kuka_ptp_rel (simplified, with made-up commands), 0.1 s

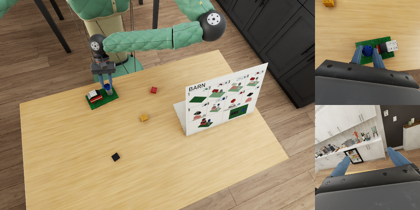R joints 56 57 -9 131 46 -76 -136, 689 -381 677, 99 15 -7, 14 -98 -14, 110. L joints 83 16 -108 128 -144 86 104, 542 -135 85, 55 -16 -82, -28 -96 0, 30. Torso joints 678. Camera 1038 -110 857, -35 21 -91, 39 92 6

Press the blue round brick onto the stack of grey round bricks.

L: PTP_REL {A1 0.01, A2 -0.05, A3 -0.09, A4 0.06, A5 -0.19, A6 0.11, A7 0.07}
L: GRIP(44.4)
